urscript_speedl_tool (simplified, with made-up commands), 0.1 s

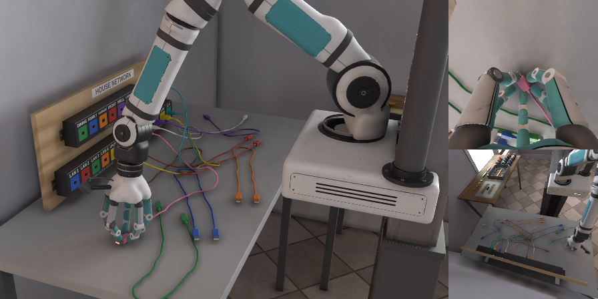R -217 685 1015, -9 98 -16, 49 18 85, 30, tips 0 -23 146, 22 -7 146, 13 18 146, -14 18 147, -21 -7 147. Base. Camera 707, 1 41 91, 100 -3 0

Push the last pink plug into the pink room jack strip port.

speedl(in_tool([-0.004, 0.003, 0.012, 0.00, 0.00, 0.00]), a=5)
rq_move(207)
set_thumb([0.000, 0.000, 0.000])
set_index([0.000, 0.000, 0.000])
set_middle([0.000, 0.000, 0.000])
set_ring([0.000, 0.000, 0.000])
set_little([0.000, 0.000, 0.000])
set_base([0.000, 0.000, 0.00])
